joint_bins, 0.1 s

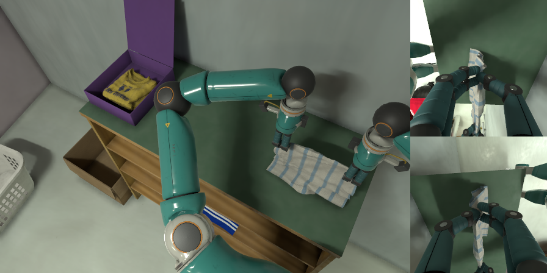R joints 140 44 -72 88 112 -102 -106, 477 0 997, 0 1 -100, -100 -8 0, 0, tips 0 -5 143, 12 6 144, -12 7 145. L joints 139 77 -76 107 -63 101 69, 462 191 997, 0 -3 -100, 100 8 0, 0, tips 0 4 142, 12 -5 144, -12 -5 144. Torso joints 324. Base. Camera -26 42 1758, 41 37 -83, 61 -79 -6

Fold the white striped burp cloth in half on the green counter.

127 128 128 127 127 128 127 0 128 128 128 128 128 128 128 128 128 127 127 128 127 127 127 127 1 128 128 128 128 128 128 128 128 128 128 128 128 128
